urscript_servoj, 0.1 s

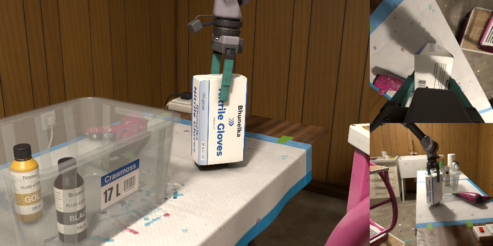R joints -41 52 -18 86 15 52 80, 790 251 198, -1 11 -99, -100 -8 0, 65. Camera -198 526 442, 94 -18 -30, -19 -98 0
servoj([-0.7094, 0.9038, -0.3128, 1.5059, 0.2644, 0.9017, 1.4034])
rq_move(47)

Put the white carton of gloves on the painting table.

servoj([-0.7038, 0.9273, -0.3047, 1.5041, 0.2792, 0.8777, 1.4015])
rq_move(59)
